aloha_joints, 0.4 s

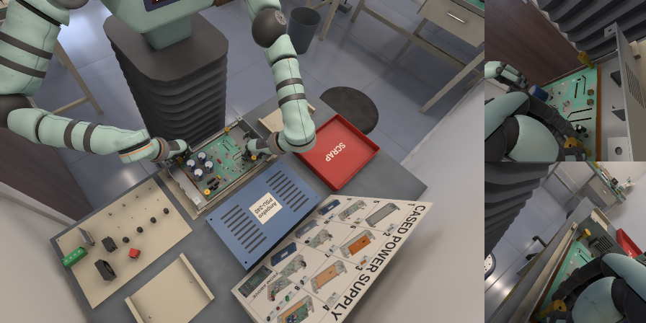R joints 13 56 -33 113 99 -71 -32, 329 -211 48, 0 0 -100, 10 100 0, 9, tips 12 28 104, 18 49 105, 4 49 105. L joints 73 -4 -58 11 131 -105 -87, 468 -26 47, 0 -1 -100, 78 63 -1, 8, tips 14 -28 105, 18 -49 105, 3 -48 105. Torso joints 322. Base. Camera 699 -352 731, -31 37 -88, 65 75 8
[1.276, -0.076, -1.008, 0.187, 2.285, -1.838, -1.519, 0.10, 0.014, -0.028, 0.105, 0.018, -0.049, 0.105, 0.003, -0.048, 0.105, 0.235, 0.979, -0.576, 1.972, 1.736, -1.247, -0.558, 0.11, 0.012, 0.028, 0.104, 0.018, 0.049, 0.105, 0.004, 0.049, 0.105, 0.322, 0.000, 0.000, 0.000]

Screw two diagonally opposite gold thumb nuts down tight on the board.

[1.266, -0.063, -1.047, 0.222, 2.303, -1.815, -1.506, 0.00, 0.014, -0.027, 0.105, 0.017, -0.049, 0.105, 0.003, -0.048, 0.104, 0.237, 0.978, -0.578, 1.964, 1.748, -1.252, -0.570, 0.00, 0.012, 0.028, 0.104, 0.018, 0.049, 0.106, 0.003, 0.049, 0.105, 0.323, 0.000, 0.000, 0.000]
